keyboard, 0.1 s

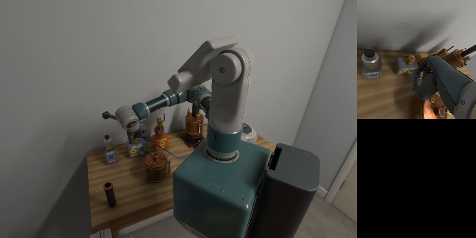R -212 557 767, -13 99 2, 23 1 97, 0, tips 17 37 105, 19 58 107, 7 45 63, -10 43 56, -22 42 51. Base. Camera 701, 0 49 87, 100 0 0

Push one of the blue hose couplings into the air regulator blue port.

> a13 f9 s7 e5
